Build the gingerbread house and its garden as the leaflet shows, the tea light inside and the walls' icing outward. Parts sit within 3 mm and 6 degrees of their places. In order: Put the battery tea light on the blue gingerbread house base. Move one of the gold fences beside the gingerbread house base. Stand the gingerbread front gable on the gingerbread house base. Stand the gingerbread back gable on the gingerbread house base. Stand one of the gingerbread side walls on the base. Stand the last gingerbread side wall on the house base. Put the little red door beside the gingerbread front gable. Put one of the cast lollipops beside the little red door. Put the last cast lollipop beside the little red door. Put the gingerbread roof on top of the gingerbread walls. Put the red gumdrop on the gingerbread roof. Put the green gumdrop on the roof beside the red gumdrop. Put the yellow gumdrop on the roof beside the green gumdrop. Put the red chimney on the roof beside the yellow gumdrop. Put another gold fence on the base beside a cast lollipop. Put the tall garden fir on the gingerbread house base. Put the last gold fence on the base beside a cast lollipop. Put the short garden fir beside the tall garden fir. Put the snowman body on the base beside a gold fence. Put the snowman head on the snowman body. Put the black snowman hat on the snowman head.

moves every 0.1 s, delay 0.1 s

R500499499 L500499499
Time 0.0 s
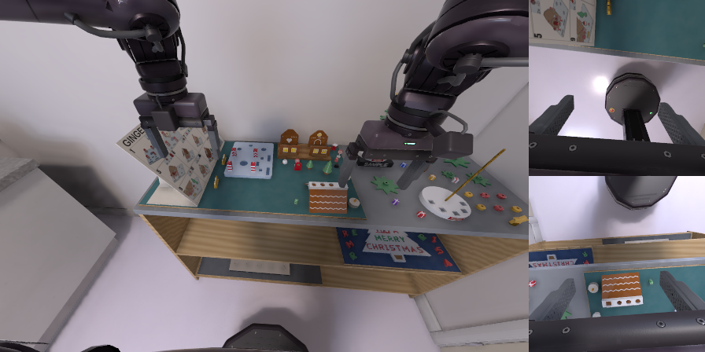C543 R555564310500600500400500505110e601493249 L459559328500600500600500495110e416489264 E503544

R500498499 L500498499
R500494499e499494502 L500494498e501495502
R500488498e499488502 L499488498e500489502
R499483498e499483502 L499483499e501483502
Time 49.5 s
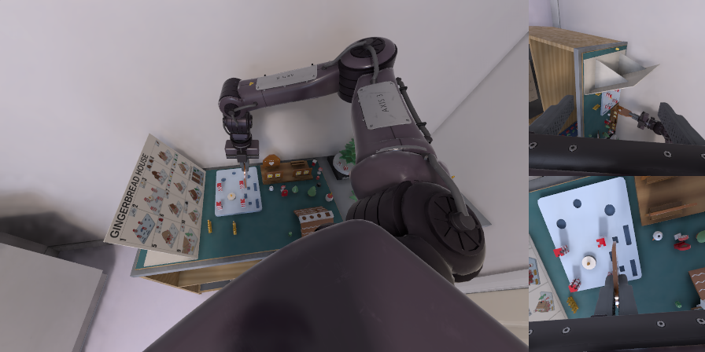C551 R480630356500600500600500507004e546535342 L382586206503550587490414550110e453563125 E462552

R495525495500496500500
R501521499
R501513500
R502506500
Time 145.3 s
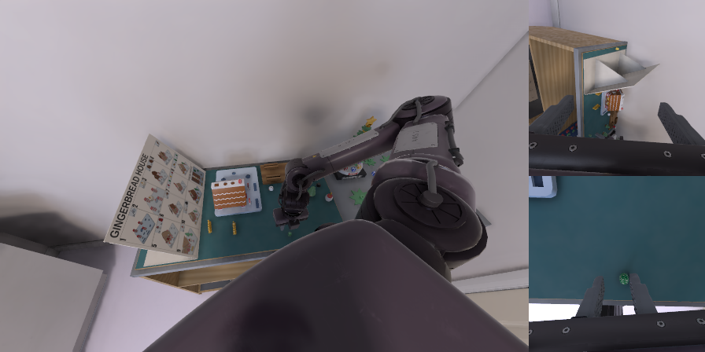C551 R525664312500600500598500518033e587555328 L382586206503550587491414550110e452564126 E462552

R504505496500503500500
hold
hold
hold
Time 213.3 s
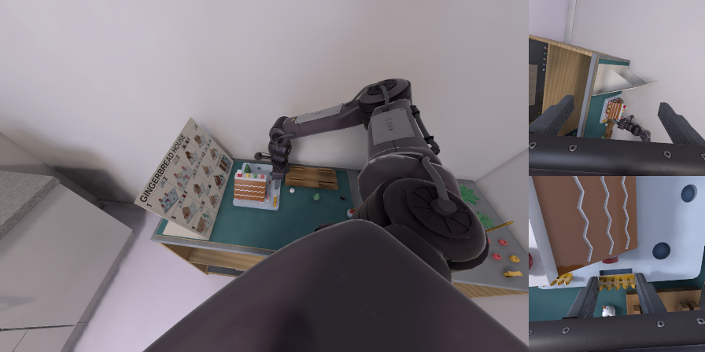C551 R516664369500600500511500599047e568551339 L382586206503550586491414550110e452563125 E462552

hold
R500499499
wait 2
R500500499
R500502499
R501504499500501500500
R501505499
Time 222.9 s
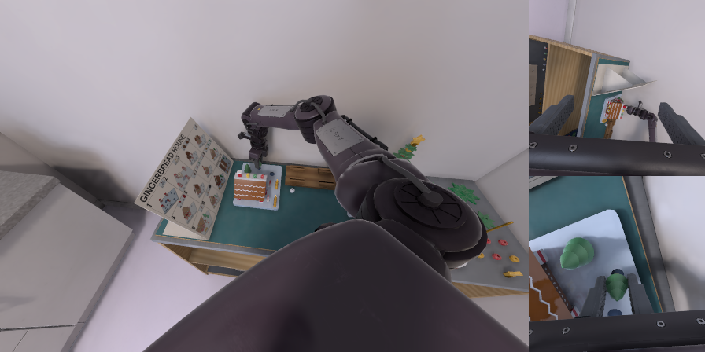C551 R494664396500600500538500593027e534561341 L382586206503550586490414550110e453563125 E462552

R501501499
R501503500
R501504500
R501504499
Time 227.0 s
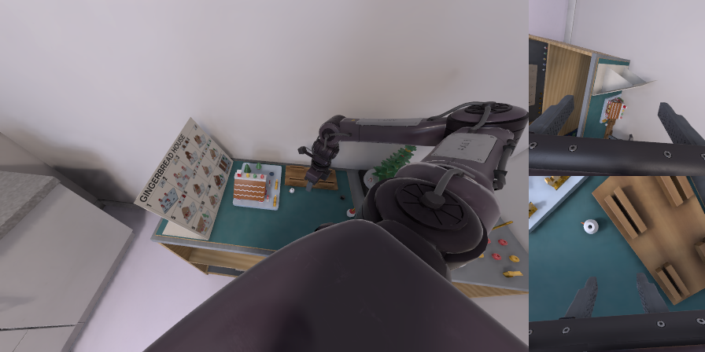C551 R557655355499600501565500576050e604549310 L382585206503550586491414550110e452563125 E462552

R546500470499507500500e525498455
R545500470499507500500e520495455
R546500469500507500500e517493454
R545500470500507500500e513491455
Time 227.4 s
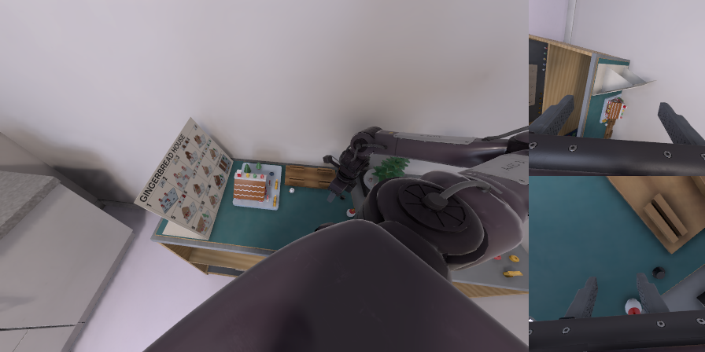C551 R578655341499600500573500568050e614547289 L382585207503550586491414550110e452563125 E462552

R541500472500506500500e508491462
R532500479500505499500e505494470
R521500487e502496483
R510500494500501500500
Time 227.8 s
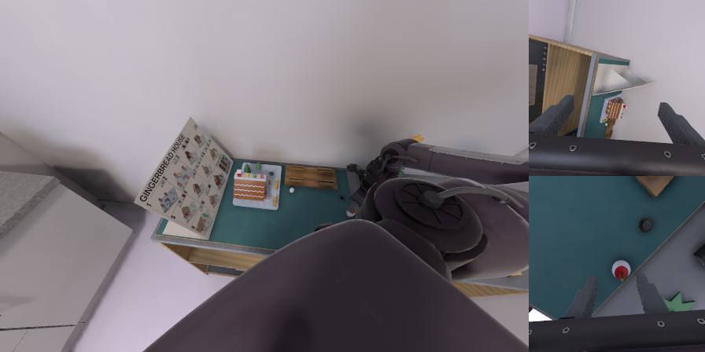C551 R592655333500600501578500563050e616544277 L382585207503550587491414550110e451563126 E462552

hold
hold
hold
hold
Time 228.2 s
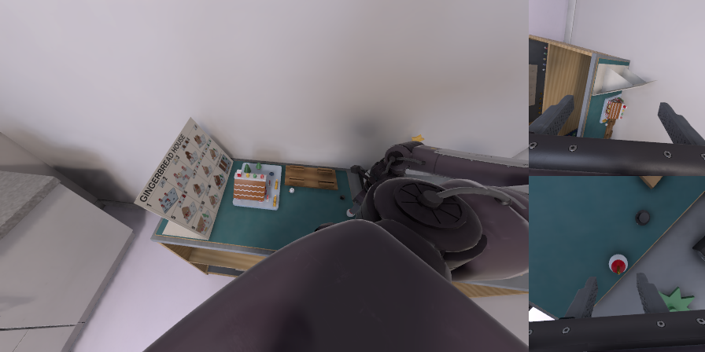C551 R593655332499600501578500562050e617544275 L382586207503550587491414550110e452563125 E462552

hold
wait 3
R499504502
R499509503
R499516503499500499500
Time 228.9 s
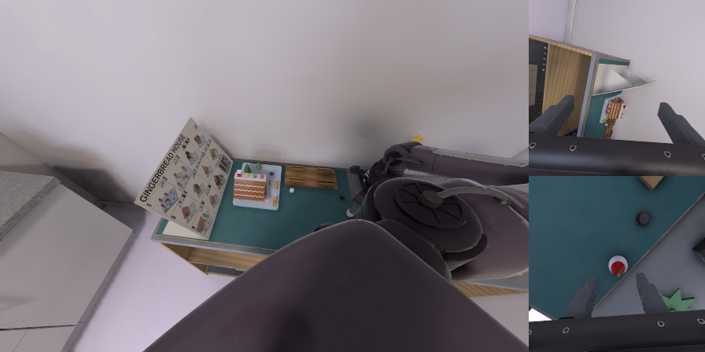C551 R592657333499600501578500562050e617544276 L382586207503550587491414550110e452563126 E462552

R500523502
R500526502e498509515
R500524500
R500517500
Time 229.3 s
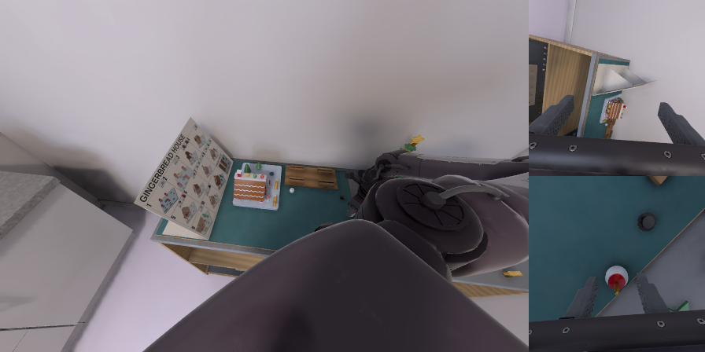C551 R592668333500600500578500562050e615548285 L382585207503550586491414550110e452563125 E462552

R500509499
R499503499
hold
hold
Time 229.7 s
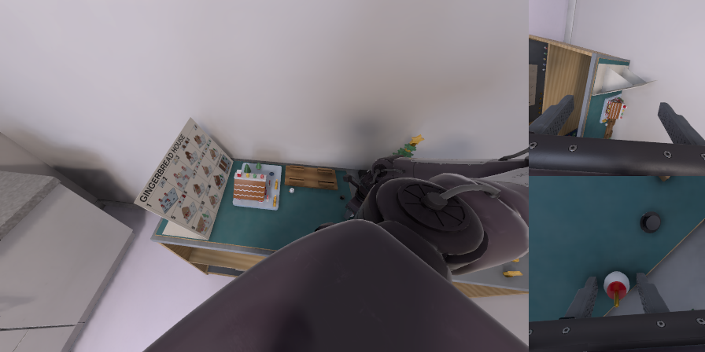C551 R592671333500600500578500562050e615548287 L382586207503550587491414550110e452563125 E462552

R500500500500501500460
R500500500500501500460
R500500499500500500460
hold
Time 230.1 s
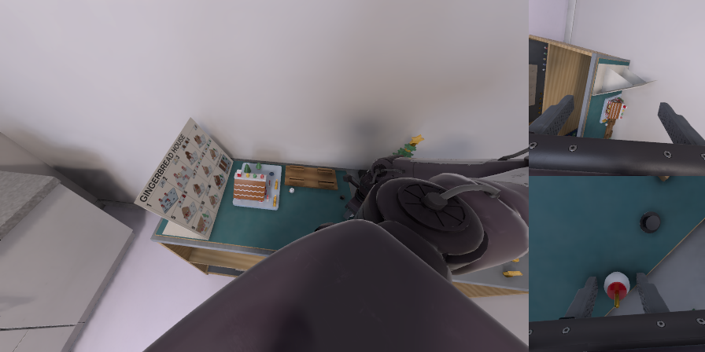C551 R592671333500600500579500562048e615548287 L382586207503550587491414550110e452563125 E462552

R500499499500500500460
R500499500500500500467
hold
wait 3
R500492500
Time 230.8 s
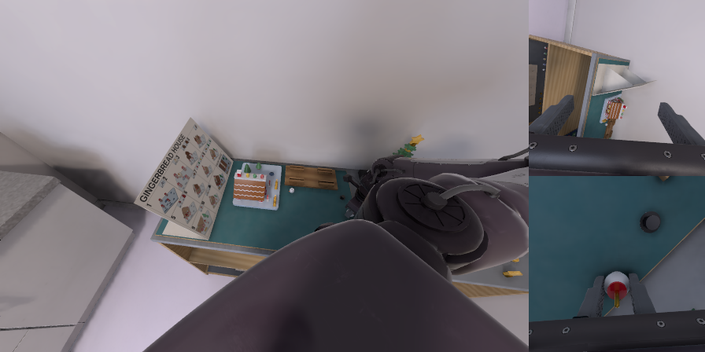C551 R592671333500600500579500562030e615548287 L382586207503550587491414550110e452563125 E462552

R499482500
R494474502500503501500
R487470507500508501500e502500489
R476475516500516500500e499507505
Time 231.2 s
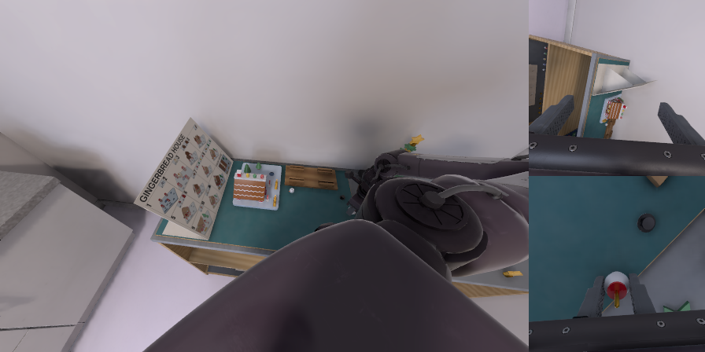C551 R591664334500600500580500560030e615546283 L382586207503550587491414550110e451563125 E462552

R465484524500523500500e495510523
R458491528500526500500e490509536
R455493530500528499500e486509542
R455494529500529500500
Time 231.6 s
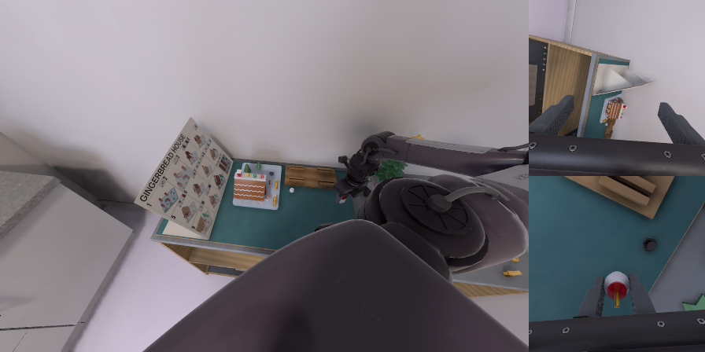C551 R574656345500600500596500527030e612551296 L382585207503550587491414550110e452563126 E462552

R455494528500529500500
R455493528500529500500
R455493528500528500500
R455494528500528500500
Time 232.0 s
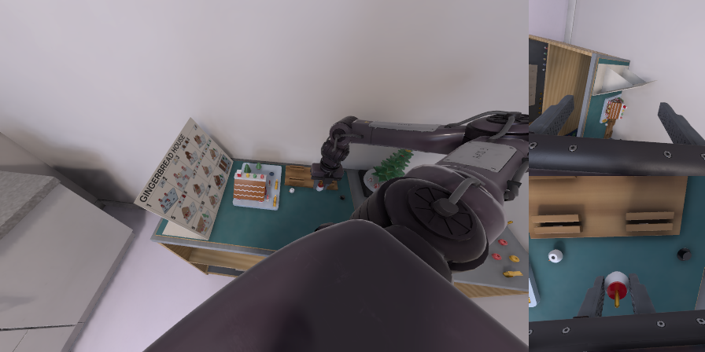C551 R554653358500600500599500483030e601550315 L382585207503550586491414550110e452563125 E462552

R455494528501529500500
R456496528501529500500
R456498528500529501500e458497533
R456499528500529501500e456497528
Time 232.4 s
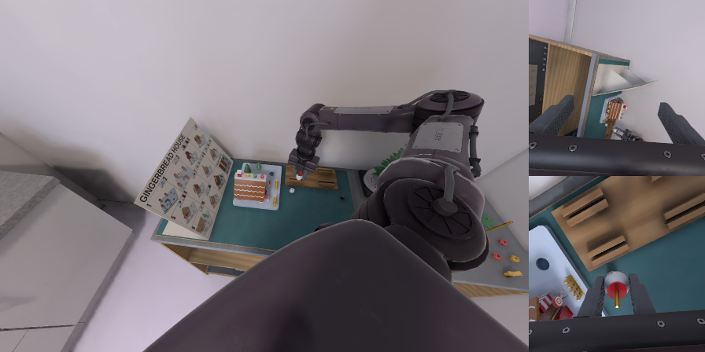C551 R537651369500600500585500447030e588550327 L382586206503550586491414550110e452563125 E462552

R457501528501529500500
R460507526501527500500
R465513522501523500500
R476520515500516500500
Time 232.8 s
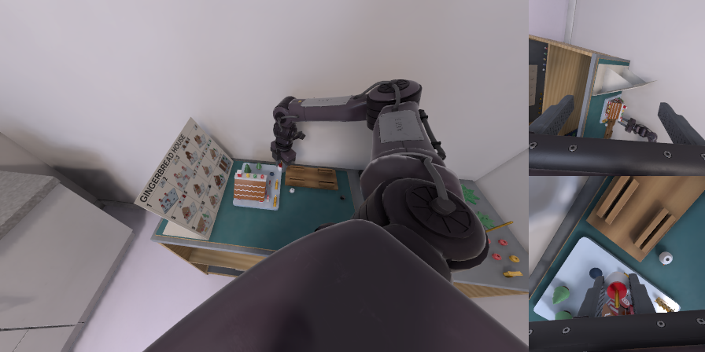C551 R516654383500600500551500414030e564552340 L382586206503550586490414550110e453563125 E462552

R487524508500509500500
R496520503
R500513500
R501506499
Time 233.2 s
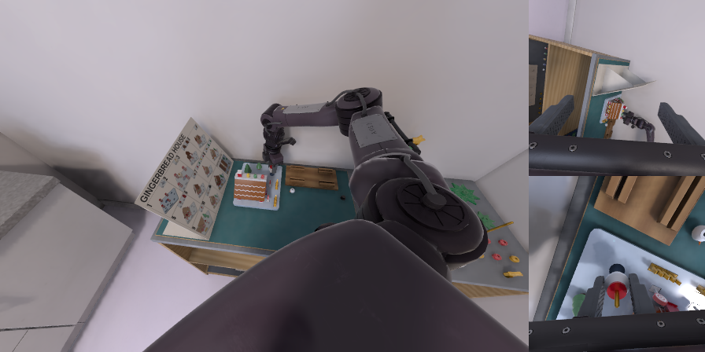C551 R510662386501600500540499408030e557557341 L382586206503550586490414550110e453563125 E462552

hold
hold
hold
hold
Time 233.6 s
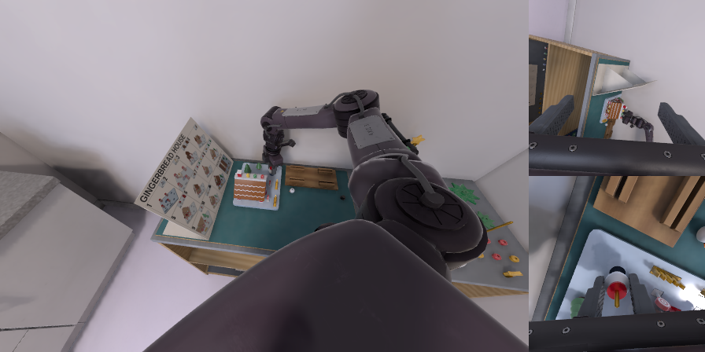C551 R510664386500600500540500408030e556557341 L382586206503550586491414550110e453563125 E462552

R502499499
hold
R502499499
hold
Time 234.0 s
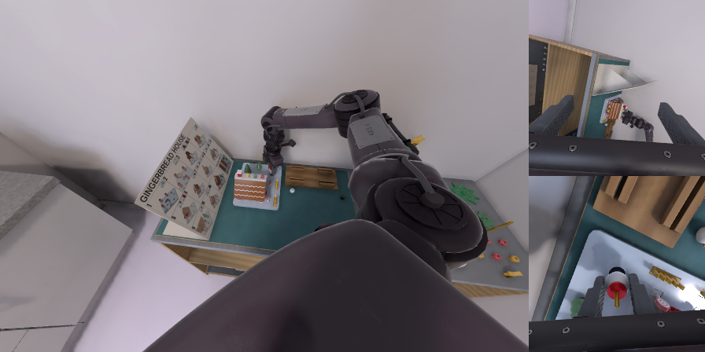C551 R511664386501600500540500408030e556557341 L382586206503550587491414550110e452563125 E462552

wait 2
R500500499
R501502499
R501503499
R501504499
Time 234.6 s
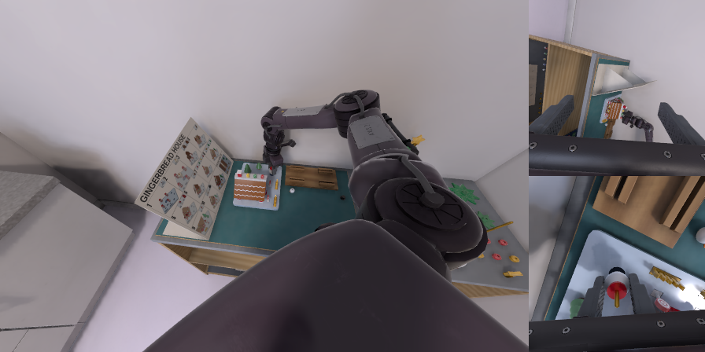C551 R511665386501600500540500408030e556558341 L382586206503550587491414550110e453563125 E462552

R501504499
R501505499
R500505500
R500504500
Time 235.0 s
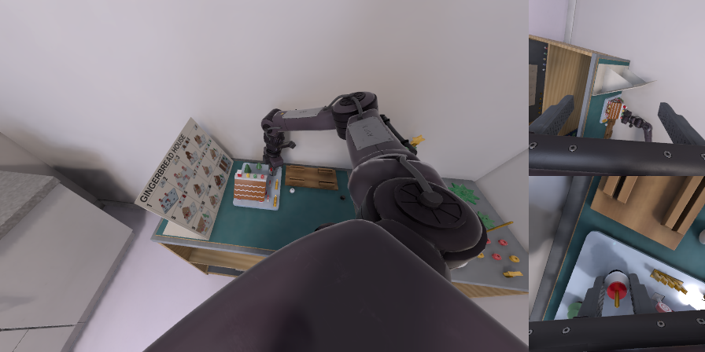C551 R511667386501600500540500408030e555559341 L382586206503550586491414550110e453563125 E462552

R501504499
R501504499
hold
hold
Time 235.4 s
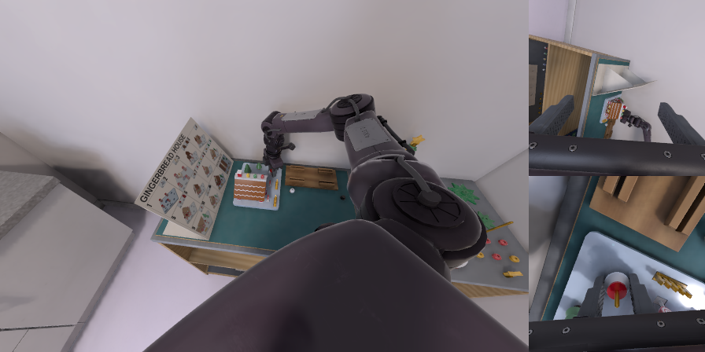C551 R511669386501600500540500408030e554560341 L382586206503550587491414550110e453563125 E462552

R501500499
R501501499
R501502499500501500500
R501503499
R501499499500500500500
hold
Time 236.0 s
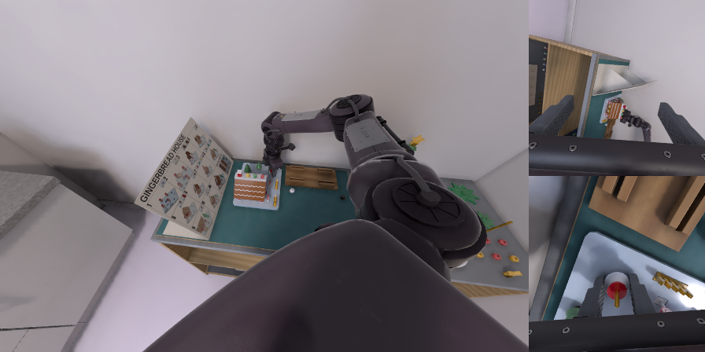C551 R511669387500600500539500408030e554560341 L382586206503550587490414550110e452563125 E462552

R501500500
hold
hold
hold
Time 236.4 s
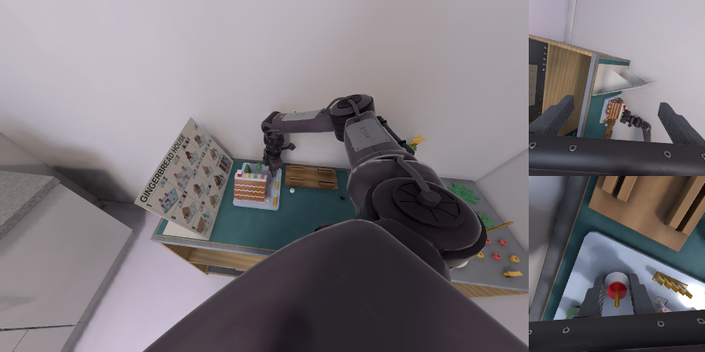C551 R511669386500600500540500408030e555560341 L382586206503550587491414550110e453563125 E462552

R501500499500500500510
R501500499500500500508
hold
hold
hold
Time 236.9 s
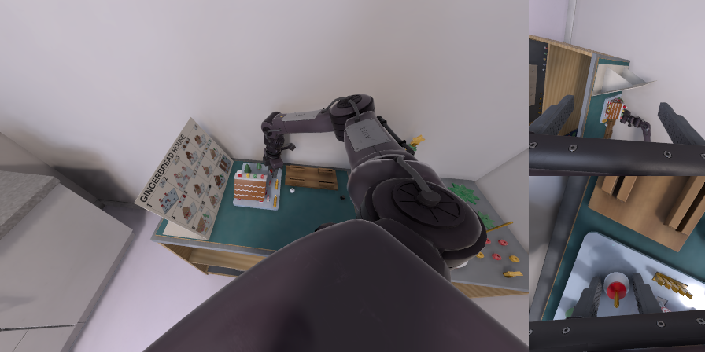C551 R511669386500600500540500408038e555560341 L382586206503550586490414550110e453563125 E462552

R500499500
R500496500
R500488499
R502479498
R505468495500498501500
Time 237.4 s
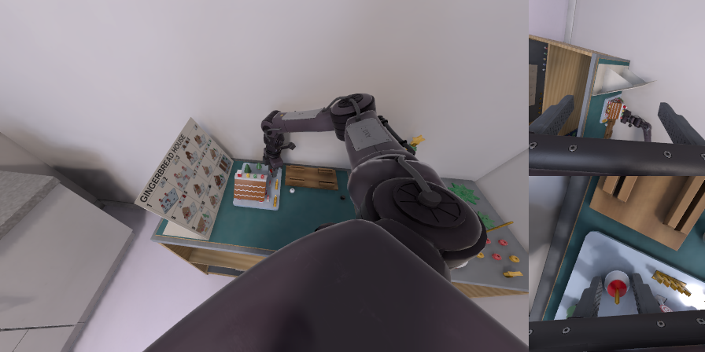C551 R511666386501600500540500408038e557558341 L382586206503550586490414550110e453563125 E462552

R511465489500495501500
R520475479500491500500
R527491472500488500500
R531507467500485500500
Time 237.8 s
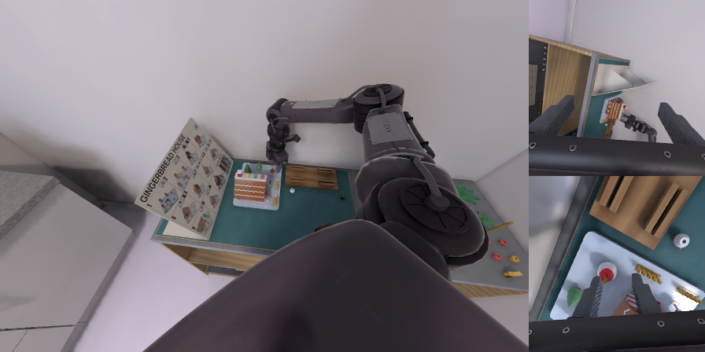C551 R517654380500600501549501413038e572552337 L382586206503550587490414550110e453563125 E462552

R532517466499484500500
R530521468499486500500
R524520473500489500500
R516515483500492500500
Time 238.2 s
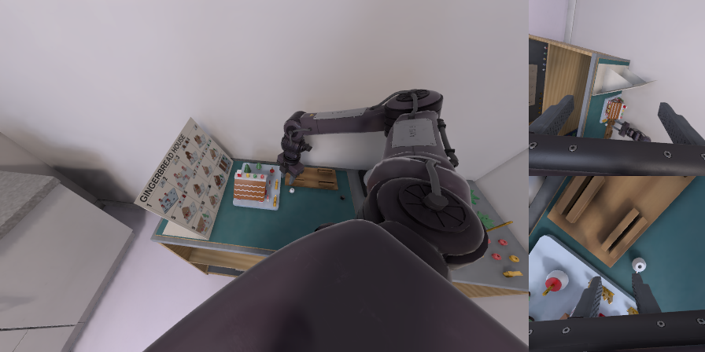C551 R528660367500600500565500424038e581553332 L382586206503550587491414550110e452563125 E462552

R509509491500496500500
R503504496
hold
hold
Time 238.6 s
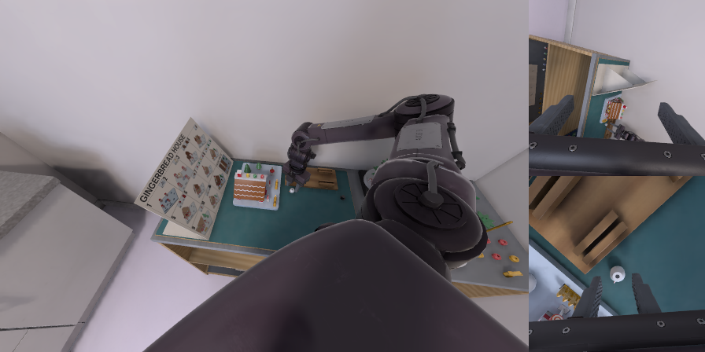C551 R533665362500600500571500430038e585554330 L382586206503550586491414550110e452563125 E462552

hold
R501502499
R501507499500502500500e496499503
R501512499
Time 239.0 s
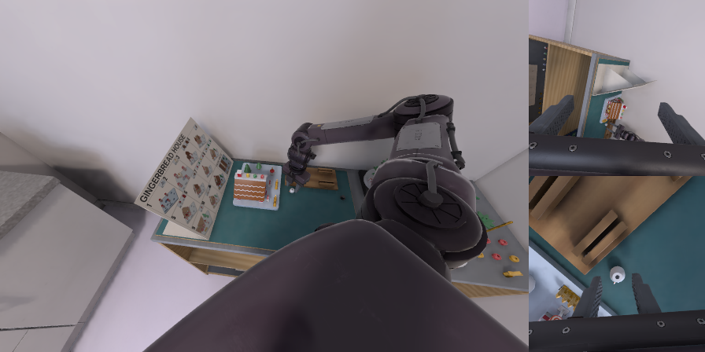C551 R533667362500600500570500429038e584554330 L382586206503550587491414550110e452563125 E462552

R501515500500502500500
R501512499
R501507499
hold
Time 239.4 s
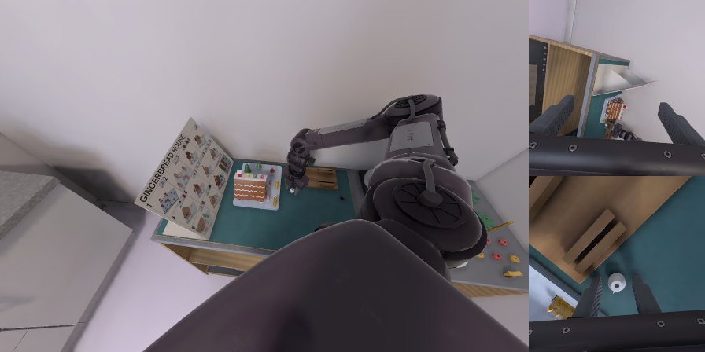C551 R533672362500600500569500427038e582555331 L382586206503550586491414550110e452563125 E462552

hold
R501500499500500500462
hold
hold
hold
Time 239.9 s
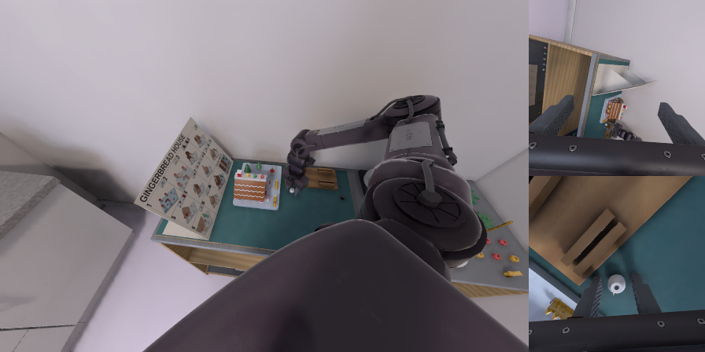C551 R533672362500600500569500427033e582555331 L382586206503550586491414550110e452563125 E462552

hold
hold
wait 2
R500492500
R500484500500498500500
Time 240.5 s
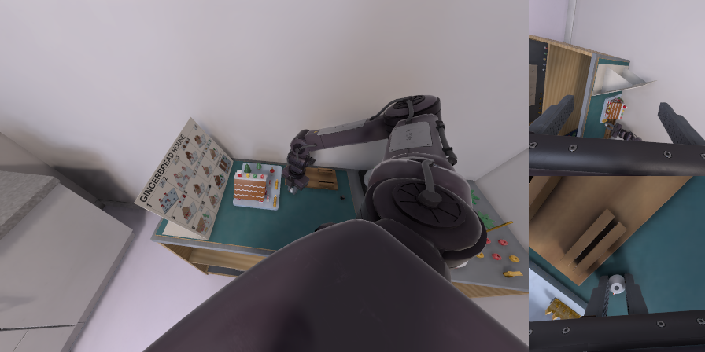C551 R533672362500600500569500427020e582555331 L382586206503550586491414550110e452563125 E462552

R498479502500492500500
R496477504500486500500
R494481506500479500500
R492487507500473500500
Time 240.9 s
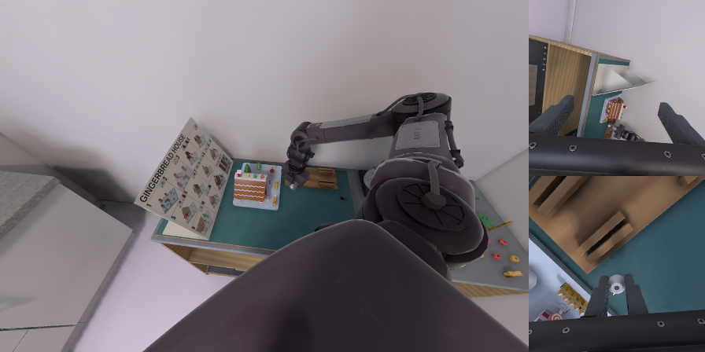C551 R532663364500600500579500439020e584553330 L382586206503550587491414550110e452563125 E462552

R490491509500470500500
R491492509500470500500
R491492509500470500500e489494507
R491492509500469500500
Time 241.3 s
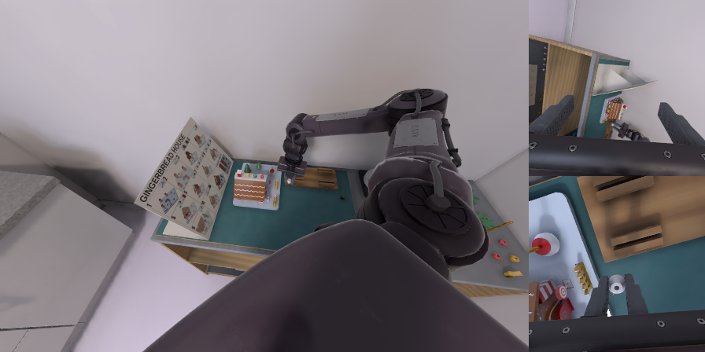C551 R528659368500600500598500481020e580551333 L382586206503550586491414550110e452563125 E462552

R491491509500469501500
R492492508500470500500
R492492509501470500500
R491492509501469500500
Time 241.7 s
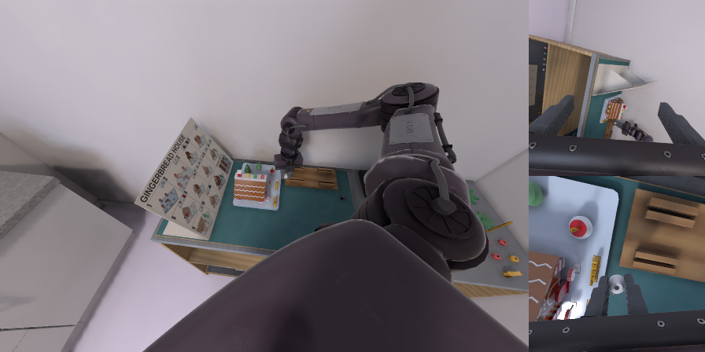C551 R524656372500600500596500528020e576550335 L382586206503550587491414550110e452563125 E462552

R491492509500469500500
R492492509500470500500e487493506 Le499501500
R491491509500470500500
R491491508500469500500
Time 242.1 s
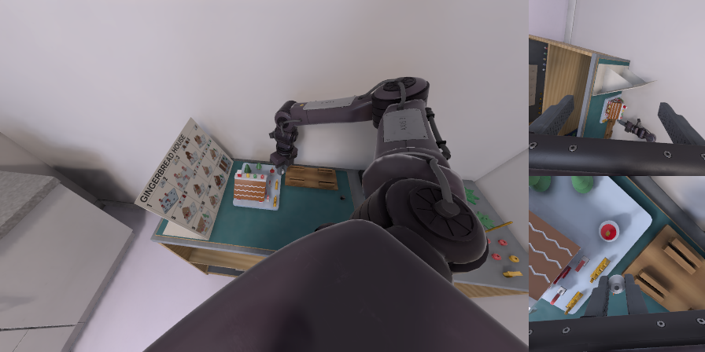C551 R520652377500600500573500569020e571547337 L382586206503550586490414550110e452563125 E462552

R492492508500469500500
R491492509500470500500
R492493509500470500500
R491494509500469500500
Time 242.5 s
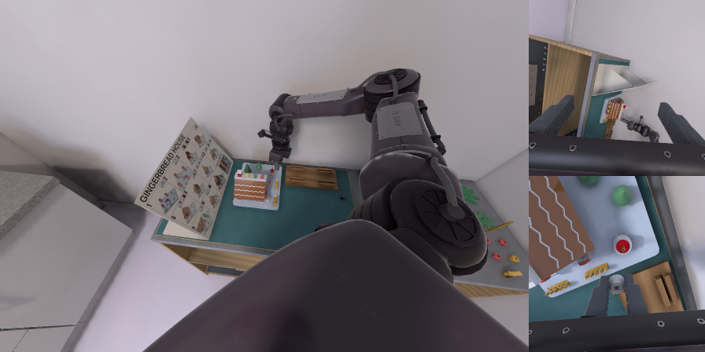C551 R515649381500600500533500594020e566545339 L382586206503550586491414550110e452563125 E462552

R491496509500470500500
R492499509500471500500
R494505507500475500500
R495509505500482500500
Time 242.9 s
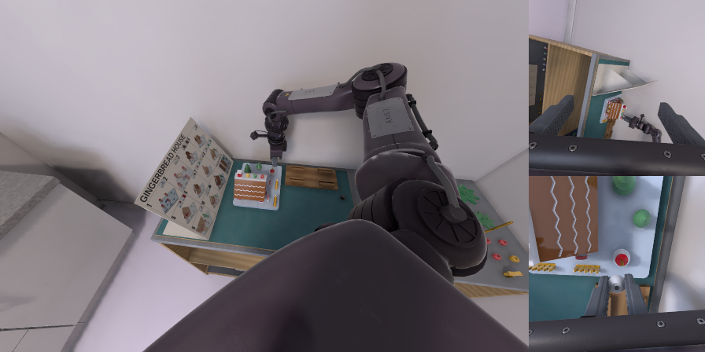C551 R512648384501600499493501600020e561544341 L382586206503550586490414550110e453563125 E462552

R498510502500490501500
R500509500501496501500
hold
R501501499
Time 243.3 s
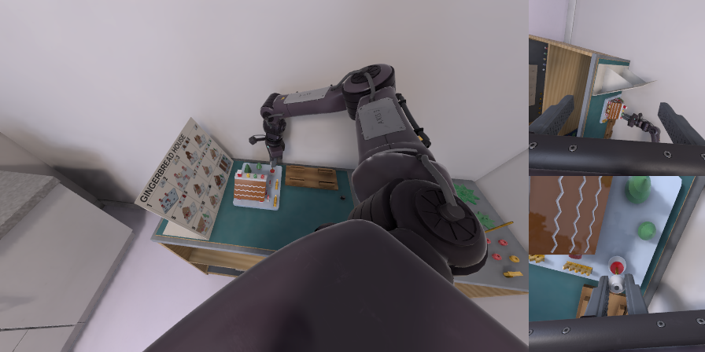C551 R510652386500600500475500597020e558545341 L382586206503550586490414550110e453563125 E462552

R500499500500500500500
hold
hold
R501501499
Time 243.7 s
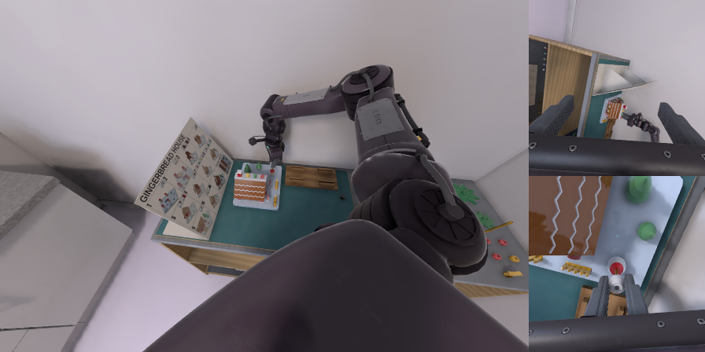C551 R510652386500600500475500597020e557545342 L382586206503550586490414550110e453563125 E462552

R501503499
R501504499500499500500
R500504499
R500505500500500500500
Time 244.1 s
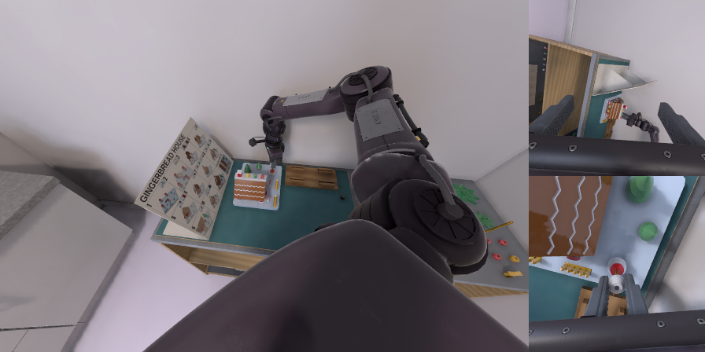C551 R510654386500600500474500597020e556546342 L382586206503550587491414550110e452563125 E462552

R501505500
R501505499
R501505499
R501504499
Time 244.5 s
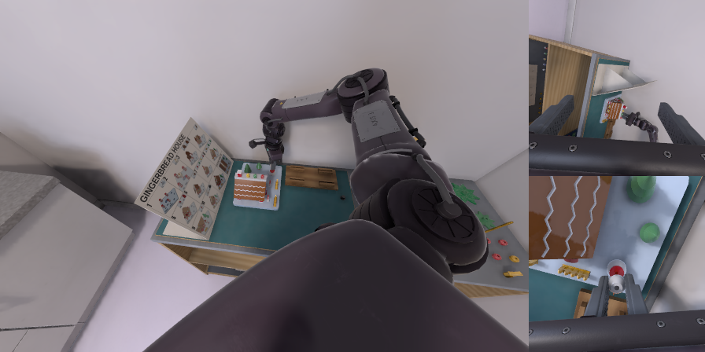C551 R510656386500600500474500597020e556547342 L382586206503550586490414550110e453563125 E462552

R501505499
R501505499
R501505500
R500504500
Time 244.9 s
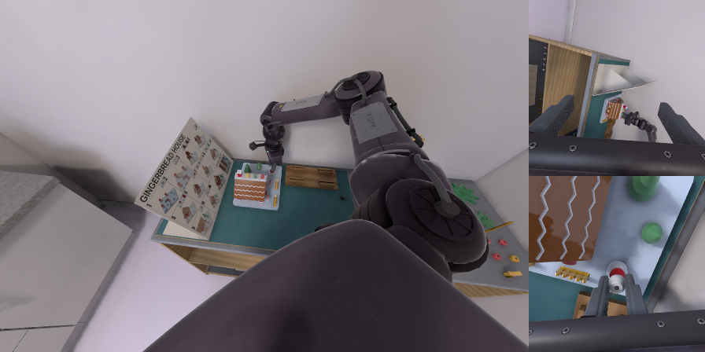C551 R510659386500600500474500597020e555549342 L382586206503550586490414550110e453563125 E462552

R500504499
R501505499
R501505499
R501504499
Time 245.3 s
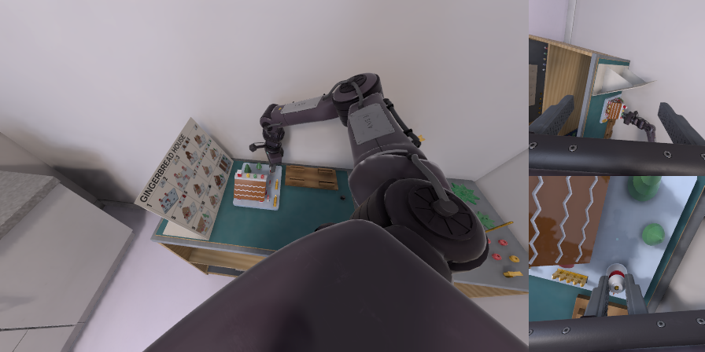C551 R510661386500600500474500597020e554550342 L382586206503550586490414550110e453563125 E462552

R501503500
R501502500
hold
hold
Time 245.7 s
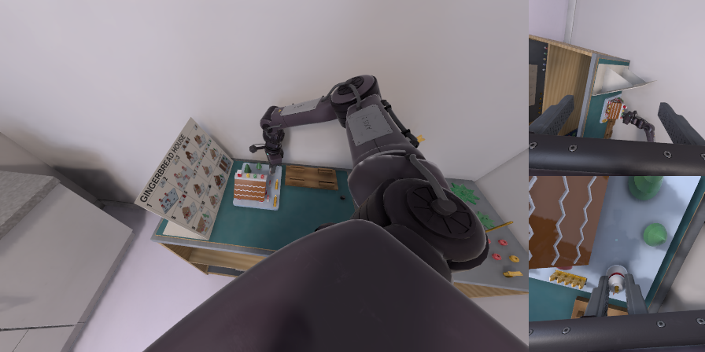C551 R510663386500600500474500597020e553551342 L382586206503550587491414550110e453563125 E462552

hold
R501501499500500500510
R501501499500500500508
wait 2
R501495499
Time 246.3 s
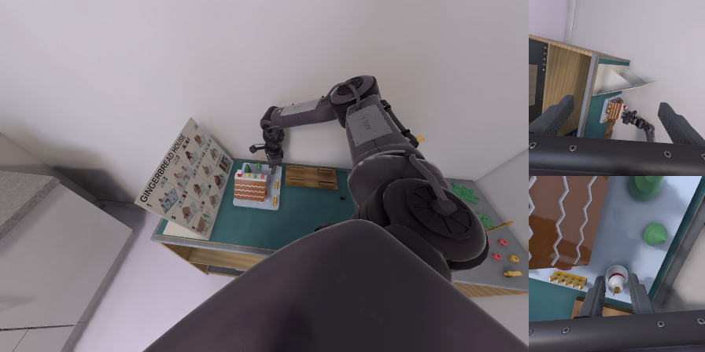C551 R510663386500600500474501597030e553551342 L382586206503550586490414550110e452563125 E462552

R501487499
R505479498500501500500
R513475494500503500500
R525479489500506501506
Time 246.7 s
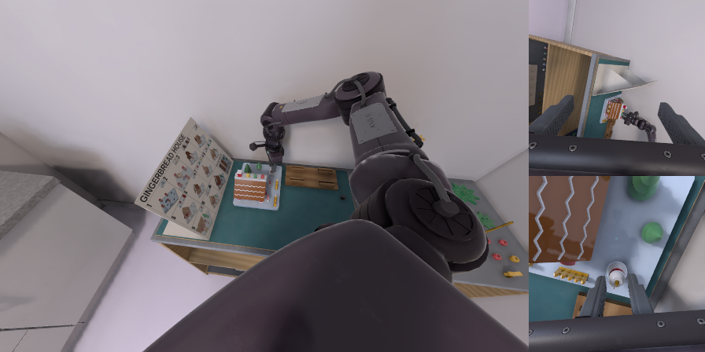C551 R512657385500600500475500597028e559547341 L382586206503550587490414550110e453563125 E462552

R538491484500508500500
R547500481500510500500e545507483
R550505480500511500500e546510479
R551507480500512500500
